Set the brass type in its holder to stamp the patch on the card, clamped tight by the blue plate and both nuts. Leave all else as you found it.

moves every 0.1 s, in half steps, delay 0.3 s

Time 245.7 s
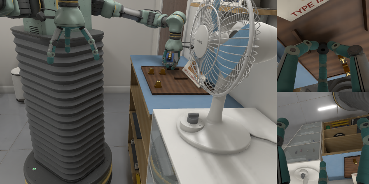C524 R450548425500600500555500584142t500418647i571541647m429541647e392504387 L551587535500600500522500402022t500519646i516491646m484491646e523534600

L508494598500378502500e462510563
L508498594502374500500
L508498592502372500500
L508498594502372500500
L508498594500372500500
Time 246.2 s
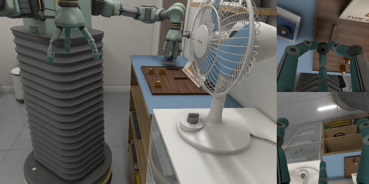C524 R449548425500600500555500584142t500418647i571541647m429541647e392504387 L553578556500600499577500437022t500519646i516491646m484490646e517529615

L506498596500374500500
L508498594500374500500
L506496594502374500500
L508496594502372500500
L506496594502372500500
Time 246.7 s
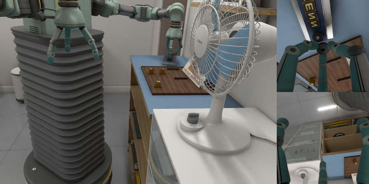C524 R450548425500600500555500584142t500418647i571541647m429541647e392504387 L555578576500600499597500526022t500519646i516491646m484490646e508528627

L506498594500372500500
L507498592500374500500
L507498592500376500500
L507500590500390498500
L505506588500410498500
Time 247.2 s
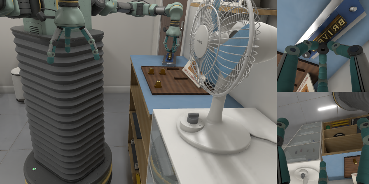C524 R450548425500600500555500584142t500418647i571541647m429541647e392504387 L558578597500600500535500594022t500519646i516491646m484490646e500522636

L505512578500440498500
L503514561500466500500
L500510538
hold
hold
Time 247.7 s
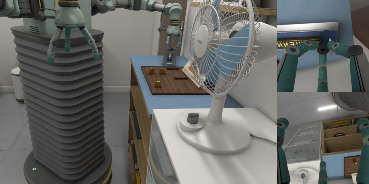C524 R450548425500600500555500584142t500418647i571541647m429541647e392504387 L560580615500600500467500594022t500519646i516491646m484490646e494512641

hold
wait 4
L494496499
hold
hold
hold
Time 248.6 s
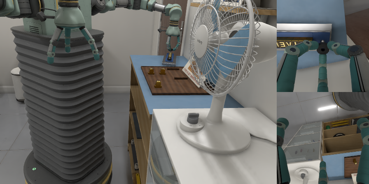C524 R450548425500600500555500584142t500418647i571541647m429541647e392504387 L560581619500600500464500593022t500519646i516491646m484490646e494511642

hold
L496500499
L496502499
L496506499
L496506499
L496506499
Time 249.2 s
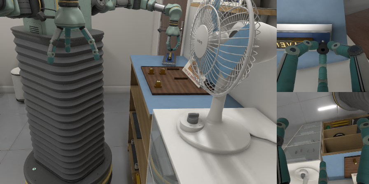C524 R450548425500600500555500584142t500418647i571541647m429541647e392504387 L560581619500600500464500593022t500519646i516491646m484490646e494511642

L496504499
L496506499
L496508499
L496508499
L496508499
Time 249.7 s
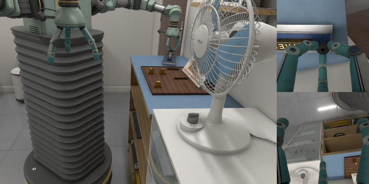C524 R450548425500600500555500584142t500418647i571541647m429541647e392504387 L560583619500600500464500593022t500519646i516491646m484490646e494511642

L498506500
L496506499500508500500
L496504499500548500500
L496502499500594500500i488506494m513507493
L498498500500630498500
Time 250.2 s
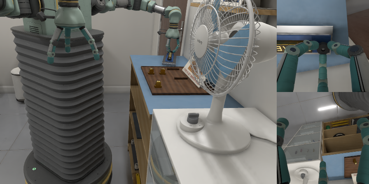C524 R450548425500600500555500584142t500418647i571541647m429541647e392504387 L560585619500600500464500593022t500519647i516491646m484491646e494512642

L498496500500644498500
L496496499500648498500
L496498499500648500500
L496498499500648500500
L496498497500648500500
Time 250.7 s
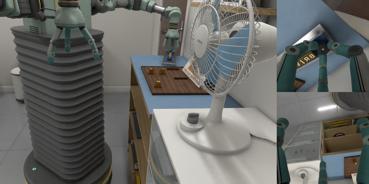C524 R450548425500600500555500584142t500418647i571541647m429541647e392504387 L560585619500600500538500593022t500519646i516490646m483491646e494512641

L496498497500648498500t500489495i490512494m516499495
L496500499502648498500i491514493m516496495
L496500501502648498500i491516493m514493497
L496500501502648498500
L497500504502648498500
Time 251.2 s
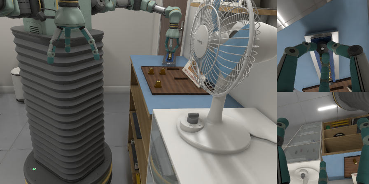C524 R450548425500600500555500584142t500418647i571541647m429541647e392504387 L560585618500600499600500509021t500519646i515486647m484498644e494512641

L497500504500646498500
L497498504500646500500i485512492m512502496
L499498504500646500500
L500498502500648498500
L500500502500648498500
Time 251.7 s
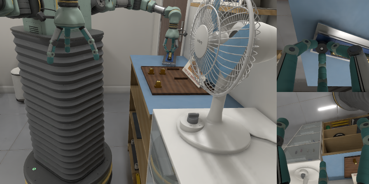C524 R449548425500600500555500584142t500418647i571541647m429541647e392504387 L559585618500600500555500416022t500518646i519490647m486490646e494511641

L498500500500648498500t500491496i485511491m513504494
L500500500500648498500
L500498500500648498500
L500498500500640500500
L498498498500598500500i486510492
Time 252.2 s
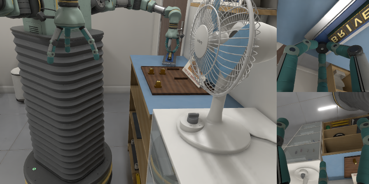C524 R449548425500600500555500584142t500418647i571541647m429541647e393504387 L559585619500600500451500413022t500518646i518490647m485490646e494511641

L498498498500552500500
hold
hold
hold
L498486498500450498500t500492496i489508494m509502496
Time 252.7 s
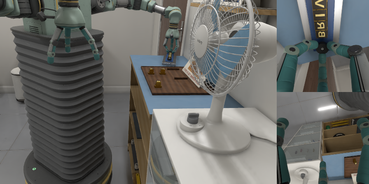C524 R450548425500600500555500584142t500418647i571541647m429541647e393504387 L560585619499600500405500469022t500518646i518490647m485490646e495511641

L498478498500400498500t500497499i496503498m503501499
L499476496498360500500t500501500i500499500m499500500
L498480498498348500500
L494492499500346500500m498500500
L494496501500348500500m498500500
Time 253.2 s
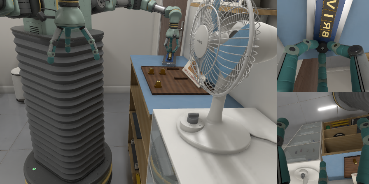C524 R450548425500600500555500584142t500418647i571541647m429541647e392504387 L560584619500600500419500442022t500519646i518492646m485489646e494511641

L496498501500350500500
L496496499500348500500t500501500
L496498499500348500500t500501501
L496496499500348500500
L496496499500350500500m499500500
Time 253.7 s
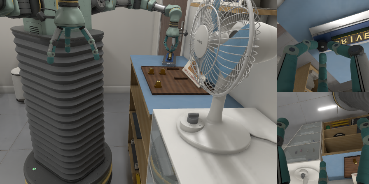C524 R450548425500600500555500584142t500418647i571541647m429541647e392504387 L560583619500600500518500402024t500519646i518490647m483490646e494510641

L496496499500350500500
L496498499500348500500
L496498499500348500500
L496496501500348500500
L496496501500350500500
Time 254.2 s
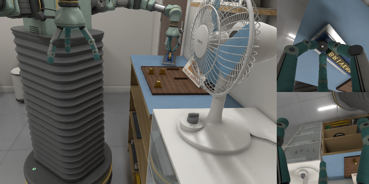C524 R450548425500600500555500584142t500418647i571541647m429541647e392504387 L560583619500600500596500473025t500520647i518490647m482490646e494510641

L496496501500350500500
L496496499500348500500
L494496499500348502500
L494498499500348502500
L496498499500350500500
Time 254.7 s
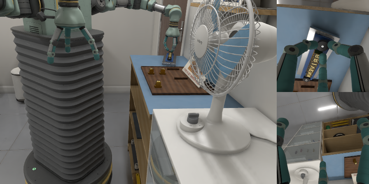C524 R450548425500600500555500584142t500418647i571541647m429541647e392504387 L560583619500600500566500575025t500520647i518490647m482490646e494510642

L496498499500350500500
L496496499500348500500
L496496501500348500500
L496500501500348500500
L496504499500358500500
